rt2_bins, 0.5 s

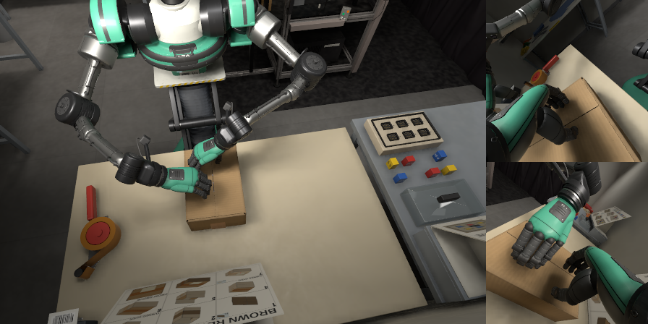R 545 -19 952, 2 18 -98, 4 98 18, 43, tips 24 15 125, 21 72 125, 4 73 125, -12 73 122, -28 75 110. L 441 27 919, 1 0 -100, 2 100 0, 52, tips 15 -16 124, 20 -84 125, 4 -82 125, -12 -86 122, -27 -88 109. Base. Camera 924 60 1711, -50 9 -86, 17 98 0

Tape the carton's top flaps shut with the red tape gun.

0 136 89 152 107 134 126 114 125 128 127 128 131 128 128 131 128 128 131 128 127 132 128 128 128 128 128 128 128 101 127 132 128 128 126 128 128 127 128 128 128 128 128 128 128 128 128 128
